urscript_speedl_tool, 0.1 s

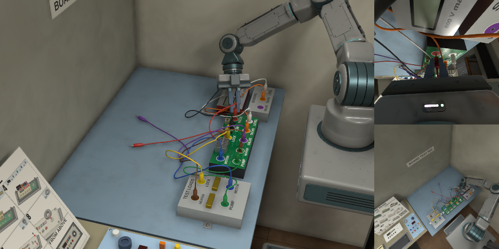R 177 934 1387, 5 77 -64, 100 -1 7, 11. Base. Camera 1008, 1 58 81, 100 -1 0

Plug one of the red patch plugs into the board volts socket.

speedl(in_tool([0.026, 0.000, 0.031, 0.00, 0.00, 0.00]), a=5)
rq_move(255)
set_base([0.000, 0.000, 0.00])
